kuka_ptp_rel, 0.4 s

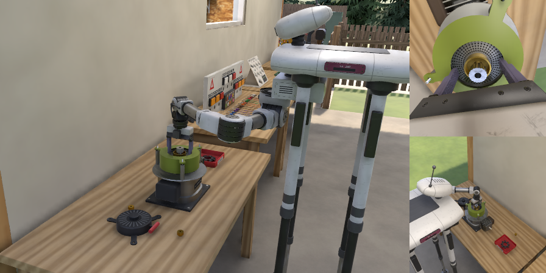R joints -81 94 87 123 85 90 49, 623 137 218, 1 0 -100, -100 0 -1, 93. Torso joints 669. Base. Camera -17 1576 850, 32 -89 -33, -94 -35 3

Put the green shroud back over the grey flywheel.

PTP_REL {A1 -0.08, A2 -0.45, A3 0.95, A4 0.01, A5 0.86, A6 -0.54, A7 0.13}
GRIP(96.0)
